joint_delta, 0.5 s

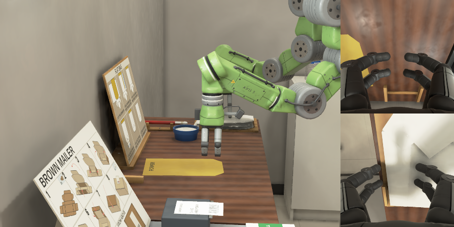R joints 46 -4 48 57 44 -128 -91, 369 -515 36, -5 0 -100, 0 100 0, 67, tips 19 -39 141, 18 44 142, -18 44 143, -18 -40 142. L joints 20 -24 58 83 109 161 -1, 404 317 114, 0 0 -100, -1 100 0, 24, tips 18 20 131, 18 -20 131, -18 -20 131, -18 20 131. Torso joints 745. Base. Camera 359 1881 617, 10 -97 -24, -99 -10 0

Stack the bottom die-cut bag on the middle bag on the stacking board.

R498495516501509481512497t500499500i500497499m500496499r500500500 L500500500500500500500500t500500500i500500500m500500500r500500501 B500500500
